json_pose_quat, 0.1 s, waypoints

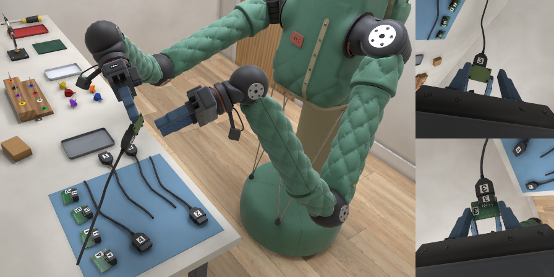R 916 147 294, 12 82 -55, -35 -49 -80, 54. L 878 203 289, 89 -28 -34, 44 46 77, 54. Camera 1215 772 769, -50 -61 -61, -79 61 4
{"right": {"position": [0.916, 0.147, 0.294], "rotation": [0.471, -0.862, 0.186, 0.033], "gripper": 0.054}, "left": {"position": [0.878, 0.203, 0.289], "rotation": [0.542, 0.487, 0.660, 0.185], "gripper": 0.054}}

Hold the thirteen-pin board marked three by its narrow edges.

{"right": {"position": [0.920, 0.135, 0.282], "rotation": [0.474, -0.873, 0.116, 0.012], "gripper": 0.044}, "left": {"position": [0.865, 0.208, 0.294], "rotation": [0.536, 0.488, 0.664, 0.184]}}
